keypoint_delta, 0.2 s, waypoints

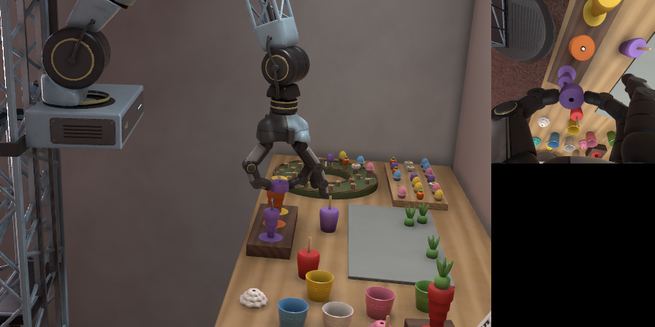R 95 487 1418, 1 100 1, 97 -1 24, 38, tips 0 -34 158, 30 95 176, 0 27 160, -30 94 176. Base. Camera 636, 1 29 96, 100 -3 0

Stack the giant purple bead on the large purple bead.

R485500496514500502485501494t500505498i500500500m500491497r500500500
